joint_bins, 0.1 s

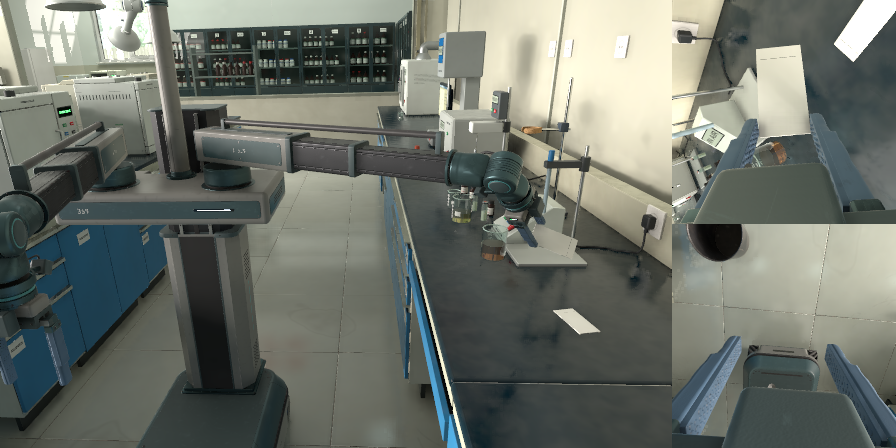R joints -17 136 163 0 -90 17, 719 38 984, 0 0 -100, 0 -100 0, 80. L joints 62 150 190 -44 -77 -5, 284 949 1054, -48 52 -71, 59 -41 -70, 49. Torso joints 734. Camera 1281 556 1446, -94 -6 -35, -6 100 -3

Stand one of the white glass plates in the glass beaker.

128 128 128 128 128 128 255 133 125 125 126 134 104 127 128
